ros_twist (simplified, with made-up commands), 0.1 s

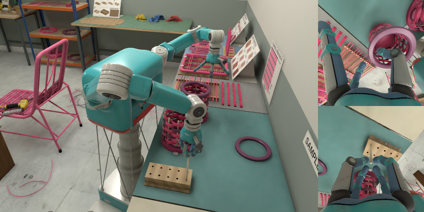R 461 -234 208, 0 0 -100, -99 10 0, 18, tips 0 -16 123, 16 0 123, 0 16 123, -16 0 123. L 352 348 281, 1 -1 -100, 28 -96 1, 39, tips 0 26 123, 95 0 110, 0 -26 123, -95 0 109. Base. Camera 679 -919 880, -39 74 -54, 88 47 2

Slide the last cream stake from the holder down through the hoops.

right_twist: {linear: {x: 0.003, y: 0.007, z: -0.025}, angular: {x: 0.00, y: 0.00, z: 0.00}}
right_gripper: {position: 0.009}
right_thumb: {thumb_x: 0.000, thumb_y: 0.010, thumb_z: 0.000}
right_index: {index_x: -0.010, index_y: 0.000, index_z: 0.000}
right_middle: {middle_x: 0.000, middle_y: -0.010, middle_z: 0.000}
right_ring: {ring_x: 0.010, ring_y: 0.000, ring_z: 0.000}
left_twist: {linear: {x: 0.000, y: 0.000, z: 0.000}, angular: {x: 0.00, y: 0.00, z: 0.00}}
left_gripper: {position: 0.040}
left_thumb: {thumb_x: 0.000, thumb_y: 0.000, thumb_z: 0.000}
left_index: {index_x: 0.000, index_y: 0.000, index_z: 0.000}
left_middle: {middle_x: 0.000, middle_y: 0.000, middle_z: 0.000}
left_ring: {ring_x: 0.000, ring_y: 0.000, ring_z: 0.000}
cmd_vel: {linear: {x: 0.000, y: 0.000}, angular: {z: 0.00}}
